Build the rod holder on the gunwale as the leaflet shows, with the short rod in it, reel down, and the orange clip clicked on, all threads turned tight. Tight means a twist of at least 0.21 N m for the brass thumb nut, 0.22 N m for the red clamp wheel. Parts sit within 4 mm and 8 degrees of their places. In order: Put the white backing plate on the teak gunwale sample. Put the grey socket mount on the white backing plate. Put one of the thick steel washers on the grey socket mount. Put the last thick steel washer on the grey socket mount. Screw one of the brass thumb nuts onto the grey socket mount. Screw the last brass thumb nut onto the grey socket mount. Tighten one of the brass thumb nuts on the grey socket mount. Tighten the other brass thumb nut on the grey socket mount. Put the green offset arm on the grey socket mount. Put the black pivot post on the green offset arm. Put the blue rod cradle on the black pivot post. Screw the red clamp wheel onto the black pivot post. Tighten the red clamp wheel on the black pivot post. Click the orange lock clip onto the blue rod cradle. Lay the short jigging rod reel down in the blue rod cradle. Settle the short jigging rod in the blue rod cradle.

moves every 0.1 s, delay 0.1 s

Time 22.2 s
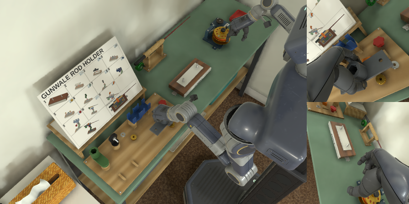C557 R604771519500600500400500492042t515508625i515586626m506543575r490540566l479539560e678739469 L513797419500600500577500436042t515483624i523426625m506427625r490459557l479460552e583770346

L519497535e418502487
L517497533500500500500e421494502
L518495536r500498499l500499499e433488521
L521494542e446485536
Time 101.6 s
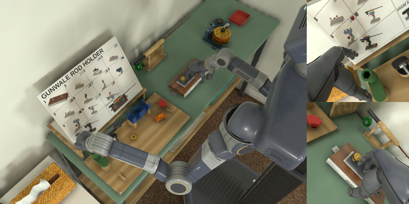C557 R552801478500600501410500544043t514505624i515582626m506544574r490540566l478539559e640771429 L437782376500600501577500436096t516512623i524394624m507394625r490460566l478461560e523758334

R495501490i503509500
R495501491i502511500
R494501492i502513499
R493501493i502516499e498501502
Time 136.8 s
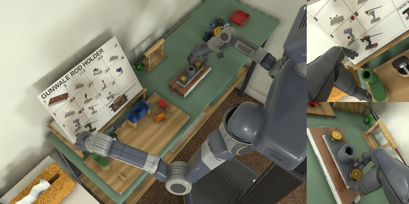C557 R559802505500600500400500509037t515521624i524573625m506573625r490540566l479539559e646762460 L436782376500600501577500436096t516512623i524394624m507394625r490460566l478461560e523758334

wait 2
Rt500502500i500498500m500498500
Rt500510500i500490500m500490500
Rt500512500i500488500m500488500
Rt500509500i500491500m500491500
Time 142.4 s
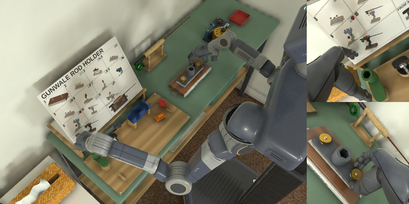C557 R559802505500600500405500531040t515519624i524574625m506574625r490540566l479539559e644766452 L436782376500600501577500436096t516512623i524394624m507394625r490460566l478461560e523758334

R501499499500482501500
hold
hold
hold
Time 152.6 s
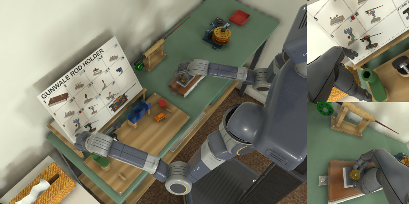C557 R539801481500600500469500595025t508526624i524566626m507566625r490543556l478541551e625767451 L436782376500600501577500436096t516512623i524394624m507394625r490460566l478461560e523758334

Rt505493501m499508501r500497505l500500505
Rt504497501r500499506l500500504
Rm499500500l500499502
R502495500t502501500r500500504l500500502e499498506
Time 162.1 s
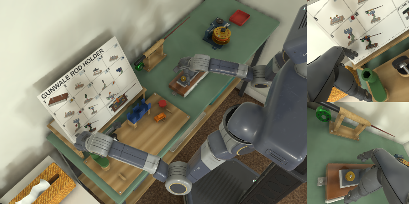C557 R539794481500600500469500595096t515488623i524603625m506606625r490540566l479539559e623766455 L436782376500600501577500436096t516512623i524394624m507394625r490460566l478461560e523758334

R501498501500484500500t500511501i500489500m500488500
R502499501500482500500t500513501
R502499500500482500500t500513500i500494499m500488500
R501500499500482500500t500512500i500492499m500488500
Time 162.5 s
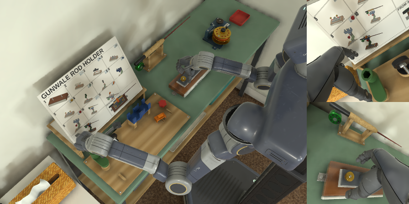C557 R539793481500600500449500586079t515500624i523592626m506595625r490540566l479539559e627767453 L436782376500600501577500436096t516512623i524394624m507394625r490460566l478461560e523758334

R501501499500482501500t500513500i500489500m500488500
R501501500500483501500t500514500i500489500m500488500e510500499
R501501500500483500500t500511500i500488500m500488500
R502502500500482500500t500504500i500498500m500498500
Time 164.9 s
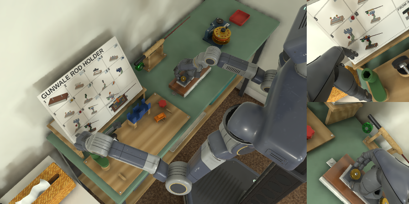C557 R539801481500600500410500544038t515520624i524573625m506573625r490540566l479539559e635768449 L436782376500600501577500436096t516512623i524394624m507394625r490460566l478461560e523758334

Rt500512500i500489500m500489500
Rt500511500i500489500m500489500
Rt501505498i499500499m500500499
Rt502520492i498494497m500495496r500501498l500500498
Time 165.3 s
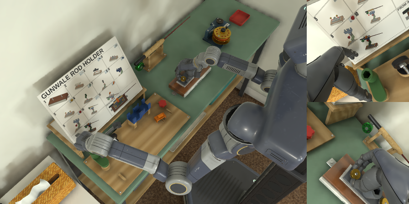C557 R539801481500600500410500544021t515528625i524565626m506564626r490540566l479539559e636768449 L436782376500600501577500436096t516512623i524394624m507394625r490460566l478461560e523758334

Rt504535484i497486494m500487493r500500497
Rt505539480i498481493m499484492l501500497
Rt505539481i498479493m499482493r500500497
Rm499482492r500500497l501501498
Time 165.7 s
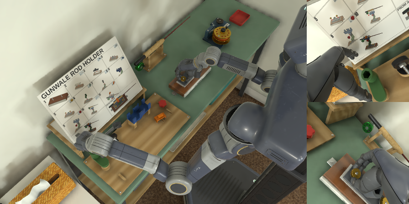C557 R539802481500600500410500544018t515531623i524565624m505564623r490540563l479539557e636768449 L437782376500600501577500436096t516512623i524394624m507394625r490460566l478461560e523758334

Rl501501498
R500498500500502500500t505540480r500500497l500500498
R501499500500503500500m501484493l500500498
R501499500500503501500
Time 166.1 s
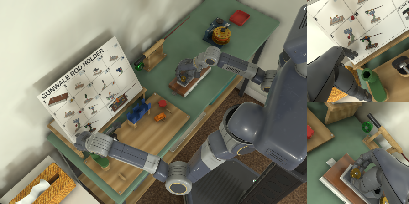C557 R539801481500600500411500546018t515530624i526564625m505562624r491540559l479540554e635768449 L436782376500600501577500436096t516512623i524394624m507394625r490460566l478461560e523758334

Rr499501498l500501498
R500499500500500500500
hold
Rt505539480m498484492r500501499l500501499
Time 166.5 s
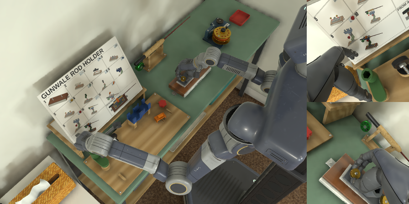C557 R539801481500600500412500547018t515530624i526563625m507563624r490541557l479541552e635768448 L437782376500600501577500436096t516512623i524394624m507394625r490460566l478461560e523758334

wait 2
R500499500500501500500t505539481r500501499
R500499500500509500500
R500499500500517500500
R500499500501513501500
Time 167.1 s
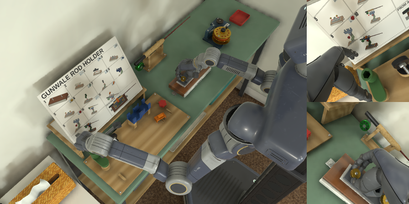C557 R539801481500600500417501555017t513530624i526563625m506563624r490542556l478542551e634769447 L437782376500600501577500436096t516512623i524394624m507394625r490460566l478461560e523758334

hold
R501498501500501500500
Rt510538482i495483493r500501500
hold
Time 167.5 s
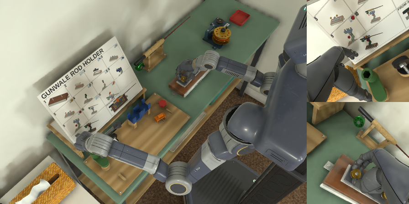C557 R539801481500600500421500561017t511531623i526562625m506564624r490542556l478542551e634769446 L436782376500600501577500436096t516512623i524394624m507394625r490460566l478461560e523758334

hold
hold
hold
R501499502500510500500t511538481i496482492e497499505
R501499502500518500500
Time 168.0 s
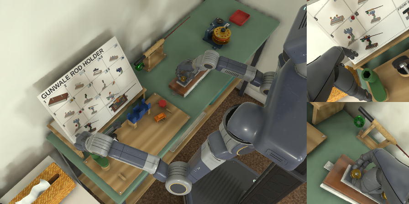C557 R539801481500600500422500563018t511530624i524563625m506564624r490543556l478542551e633769447 L436782376500600501577500436096t516512623i524394624m507394625r490460566l478461560e523758334

R502499502501514500500
Rt514539480i497481492m500482491
Rt516540480m500481491
hold
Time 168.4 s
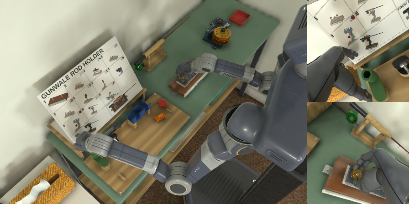C557 R538801480500600500432500574018t508531623i523563624m507565624r490543556l478542551e632769447 L436782376500600501577500436096t516512623i524394624m507394625r490460566l478461560e523758334

hold
Rt517540479
hold
hold
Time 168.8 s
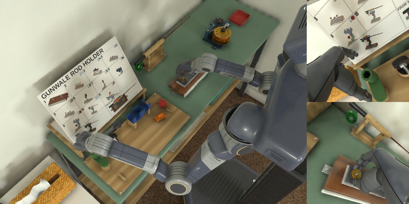C557 R539801481500600500433500574018t511530624i523564624m509564624r490543556l478542551e632769447 L436782376500600501577500436096t516512623i524394624m507394625r490460566l478461560e523758334

hold
hold
R500499500500509500500
R500499499500515500500
R500499499500511501500t516541478m496481491
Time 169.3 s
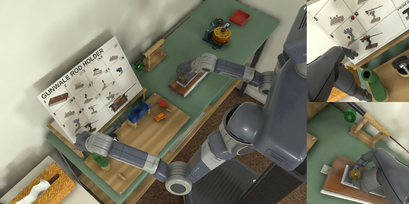C557 R539801481500600500436500577018t511530624i523564624m509564624r490543556l478542551e632769448 L437782376500600501577500436096t516512623i524394624m507394625r490460566l478461560e523758334

hold
Rt517541478m498486493
Ri498479492m501489495
hold
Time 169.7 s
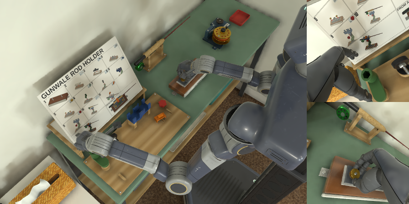C557 R539801481500600500444500583016t512531623i523564625m505559623r490543556l478542551e630768448 L437782376500600501577500436096t516512623i524394624m507394625r490460566l478461560e523758334

hold
Rt516539480
hold
Rt516537481i496480492m499490495
Rt516536482i496481492m499491495
Rt517543475i496477490m499487493
R498499498499501500500t517546472i496475489m500486493
R498499498499503500500t517547471i495474488
R497499498500505501500i493474488m501490495
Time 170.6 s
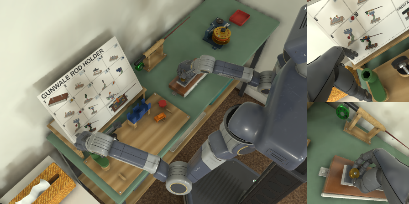C557 R540801482501600500445501584013t514531623i528563624m505556622r490543556l478542551e630768448 L437782376500600501577500436096t516512623i524394624m507394625r490460566l478461560e523758334

R496498497500506501500i490473487
R496498497500508501500
R496498498500509501500
R496498498500509501500
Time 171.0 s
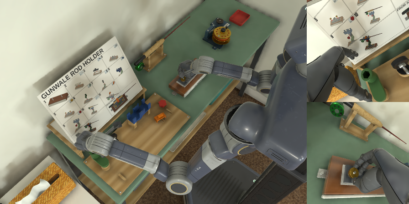C557 R540802482500600500455500589013t514532623i523565625m506555622r490543556l478542551e628768449 L437782376500600501577500436096t516512623i524394624m507394625r490460566l478461560e523758334

R495498498500509501500
R495498498500509501500
R495498498500509501500
R495498498500509501500
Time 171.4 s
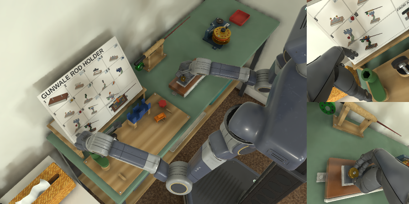C557 R540802482500600500467500595012t512533623i523564625m506555622r490543556l478542551e625767451 L437782376500600501577500436096t516512623i524394624m507394625r490460566l478461560e523758334

R495498498500509501500
R495498498500509501500
R495498498500508501500m499493496
Rt511541475i497477490m499490494
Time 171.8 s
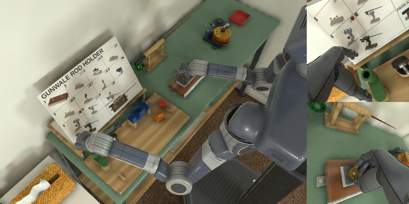C557 R541802481501600500479500598009t510534622i523564625m506554621r490543556l478542551e623767452 L437782376500600501577500436096t516512623i524394624m507394625r490460566l478461560e523758334

hold
hold
R494497499t514540476i497472489m500491496
Rt515533480
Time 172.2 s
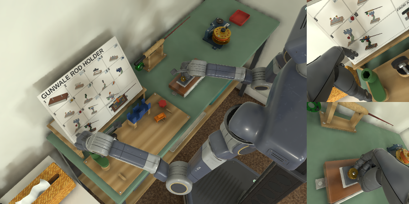C557 R540801483500600500484500599000t507549616i522559623m505555621r490543556l478542551e622766452 L437782376500600500577500436096t516512623i524394624m507394625r490460566l478461560e523758334

R496498494500499500500t513527483m499483491
Rt511524485i499479490m496477488
R499499491i499479490
Rm496476487
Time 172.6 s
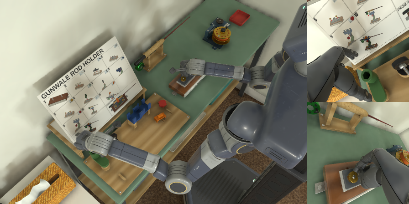C557 R539801484500600501484499599000t511556615i520555623m509560624r490543556l478542551e621766453 L436782377500600500577500436096t516512623i524394624m507394625r490460566l478461560e523758334

Rt510524483i498477489m497474485
Rm498473485
hold
Rt510524482i496477488m497472484
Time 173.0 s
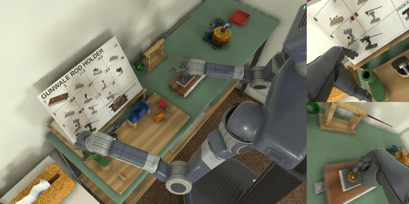C557 R539801484500600501484499599000t511557616i523555624m507561626r490543556l478542551e621766453 L437782376500600500577500436096t516512623i524394624m507394625r490460566l478461560e524758334

R499500490t509522483m498471483
Rt508520486
Rt508518486i496477488
hold
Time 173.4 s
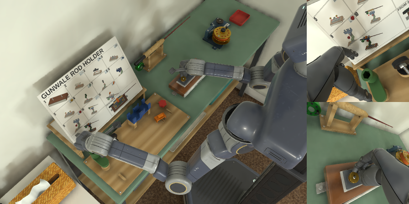C557 R539801483500600501484499599000t512563613i523555624m506561627r490543556l478542551e621766453 L436782376500600500577500436096t516512623i524394624m507394625r490460566l478461560e524758334

Rt508515489i496478489m498472483r499501498l500501499
Rt507509495i497481492m499475487l500501498
Rt505502500i497485494m499479489r500501498
Rt504496503i499489495m499482492r500501498l500501498
Rt503490506i502492496m498486494r500501498
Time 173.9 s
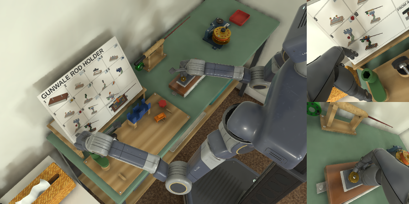C557 R538801483500600501484499599000t512562613i521556625m507562628r490544554l478543550e621766453 L436782376500600501577500436096t516512623i524394624m507394625r490460566l478461560e524758334

Rt501483508i501497498m496490496l500501498
Rt501481509i500498500m498493497r500500501l500499501
Rt502490505i498493498m499489495r500499503l501498503
Rt505508496i496484494m499480489r500498505l501497505
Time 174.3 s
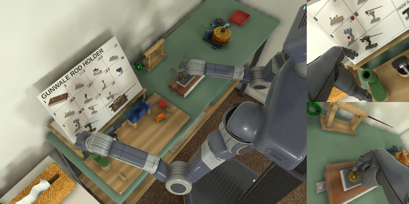C557 R539800483500600501484499599000t513557616i525558626m506561628r490544554l477543549e621766453 L437782376500600501577500436096t516512623i524394624m507394625r490460566l478461560e524758334

Rt508522483i494476487m498472482r500499503l501499503
Rt509525481i494474487m497471481r500500501l501500501
Rm495470481r500501499l500501499
Rt508521484
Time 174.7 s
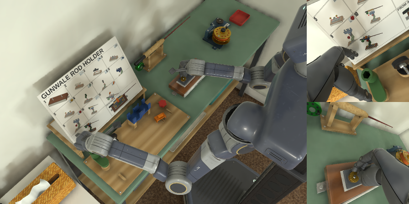C557 R538801483500600501484499599000t513560614i524555625m507561628r490542558l478541552e621766453 L436782376500600501577500436096t516512623i524394624m507394625r490460566l478461560e524758334

Rt506513491i497482491m498476485l501500500
R503500493t503488505i500499498m499494494r500500503l501498503e500499503
R503498493t502463510i502516500m500510497r500499505l501498506e500498504
R504495494t503458510i504518500m501514498r500498508l500499504
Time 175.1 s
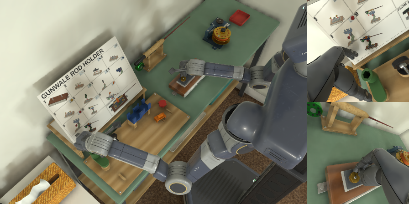C557 R538801483499600501483499599000t511560614i519557625m506561627r490543558l479541552e621766454 L436782376500600501577500436096t516512623i524394624m507394625r490460566l478461560e524758334

R503494496499498500500t502460509i502518500l500499502
R502497496499496499500t501464505i501508500r500498503l500500502
R501494499500491500500t501488501r500499501
R501494500500485500500t500499501r500500501l500500502
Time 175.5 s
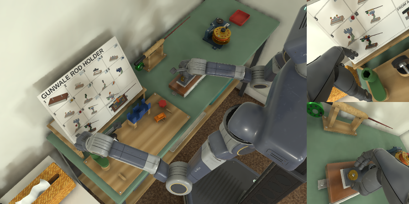C557 R539798481500600501479499598046t515515624i524576625m507575625r490540565l479539557e622766454 L437782376500600501577500436096t516512623i524394624m507394625r490460566l478461560e524758334

R501496500500483500500t499505500
R501498500500482500500l500500501
R501499500500482500500
R502499500500482500500
